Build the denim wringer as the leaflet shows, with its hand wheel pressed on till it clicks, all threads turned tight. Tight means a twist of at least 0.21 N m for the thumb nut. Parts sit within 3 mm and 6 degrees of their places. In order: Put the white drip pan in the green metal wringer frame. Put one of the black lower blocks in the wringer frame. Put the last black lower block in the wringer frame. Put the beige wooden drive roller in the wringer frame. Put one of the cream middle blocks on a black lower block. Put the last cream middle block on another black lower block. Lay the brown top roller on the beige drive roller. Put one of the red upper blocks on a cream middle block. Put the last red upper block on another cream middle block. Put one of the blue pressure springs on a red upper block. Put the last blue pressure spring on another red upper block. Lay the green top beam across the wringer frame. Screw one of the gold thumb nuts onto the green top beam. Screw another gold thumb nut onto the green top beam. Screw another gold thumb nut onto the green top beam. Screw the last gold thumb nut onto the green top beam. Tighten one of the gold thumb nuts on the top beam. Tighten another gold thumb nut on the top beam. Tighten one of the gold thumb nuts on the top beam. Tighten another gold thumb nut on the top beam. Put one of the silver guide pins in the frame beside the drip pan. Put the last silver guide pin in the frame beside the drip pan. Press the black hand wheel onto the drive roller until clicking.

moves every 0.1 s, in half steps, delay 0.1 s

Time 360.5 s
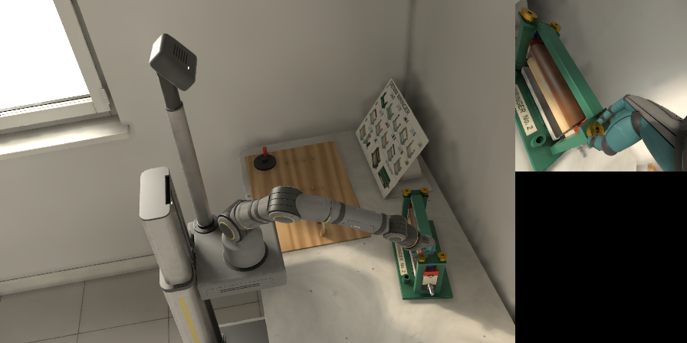C543 R579839502500600500597500523009t511524604i514555605m506537556e482764496

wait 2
Ri507462476m500501498
hold
R500498498500506500500
R500498496500516500500
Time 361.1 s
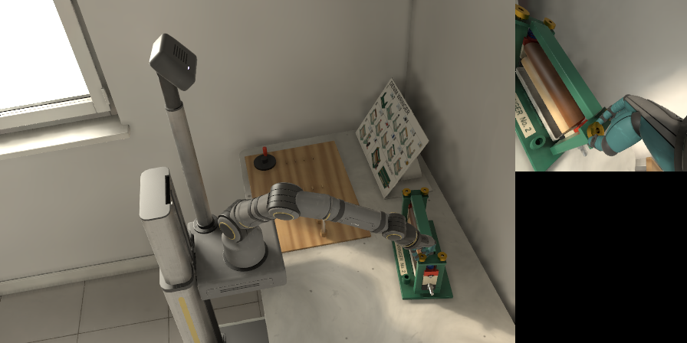C543 R579839502500600500598500520010t510524604i514555605m506538554e482763498

R500500496500526500500t510541476
R500500496498532500500
R500500496498534500500
R500498496498536500500
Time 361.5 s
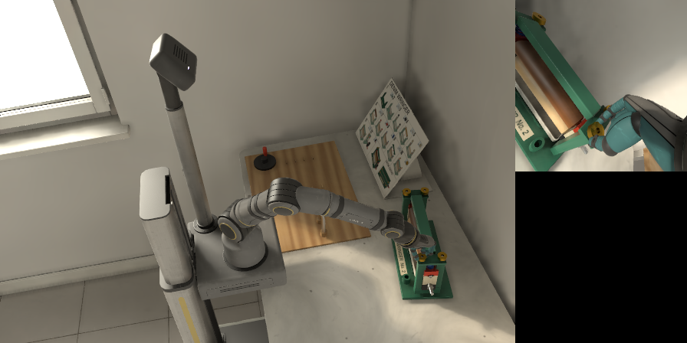C543 R579839502500600501600500510010t509524604i514555605m506538553e482761502

R500498496500536500500
R500498494500536500500t515540476i507462476
R500498494500532500500
R500500498500496500500
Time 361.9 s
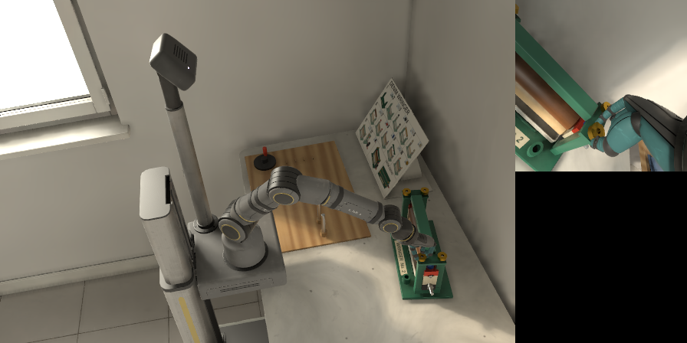C543 R579839503500600500600500491009t506525604i515554605m506538553e483758509

Rt517541475
hold
hold
hold
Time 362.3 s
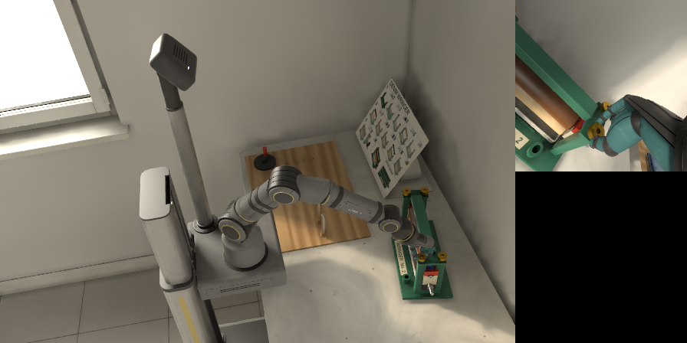C543 R579839503500600500600500493009t507524604i514555605m506538553e482758509

R500500494500512500500t517541475i508463477
R498498490500522500500
R498498490500530500500
R500500500500500500500
